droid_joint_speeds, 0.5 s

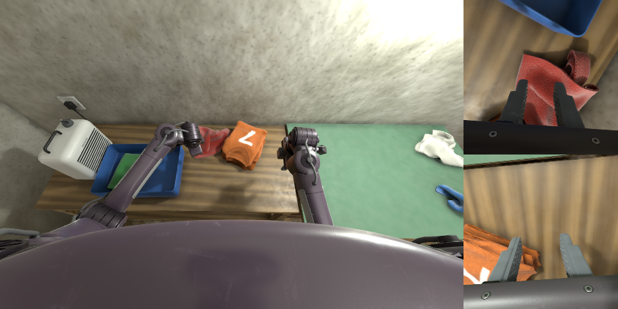R joints -5 4 -7 111 14 -97 -96, 444 -211 152, 14 0 -99, -99 0 -14, 44. L joints 19 21 -29 88 -47 -76 7, 540 171 114, 34 15 -93, 86 36 37, 30. Torso joints 845. Base. Head 0 60. Camera 122 0 779, 50 0 -87, 0 -100 0

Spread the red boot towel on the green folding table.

[0.00, 0.00, 0.00, 0.00, 0.00, 0.00, 0.00, 0.60, 0.25, -0.20, 0.14, -0.66, -0.20, 0.22, -0.31, 0.73, 0.000, 0.000, 0.000, 0.000, 0.00, 0.00]
